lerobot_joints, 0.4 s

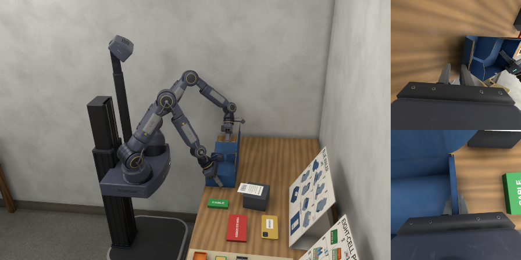R joints -46 51 -39 117 -21 -4 40, 501 -106 22, 50 0 -86, 0 -100 0, 9. L joints 16 40 -6 86 20 61 -31, 501 253 61, 0 -57 -82, 0 -82 57, 26. Torso joints 477. Base. Camera 711 -1629 1127, -19 87 -45, 98 18 -6
{"right_j1.pos": -45.6, "right_j2.pos": 51.1, "right_j3.pos": -39.3, "right_j4.pos": 116.8, "right_j5.pos": -20.6, "right_j6.pos": -3.6, "right_j7.pos": 40.0, "right_grip.pos": 8, "left_j1.pos": 16.4, "left_j2.pos": 40.0, "left_j3.pos": -5.5, "left_j4.pos": 86.0, "left_j5.pos": 19.8, "left_j6.pos": 61.1, "left_j7.pos": -31.5, "left_grip.pos": 24, "t1.pos": 476.8, "forward.pos": 0.0, "left.pos": 0.0, "turn_left.pos": 0.0}

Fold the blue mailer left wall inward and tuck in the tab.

{"right_j1.pos": -44.8, "right_j2.pos": 52.5, "right_j3.pos": -39.0, "right_j4.pos": 116.7, "right_j5.pos": -20.6, "right_j6.pos": -4.7, "right_j7.pos": 40.0, "right_grip.pos": 0, "left_j1.pos": 21.7, "left_j2.pos": 44.2, "left_j3.pos": 2.5, "left_j4.pos": 87.7, "left_j5.pos": 30.8, "left_j6.pos": 63.1, "left_j7.pos": -37.5, "left_grip.pos": 52, "t1.pos": 476.1, "forward.pos": 0.0, "left.pos": 0.2, "turn_left.pos": 0.0}
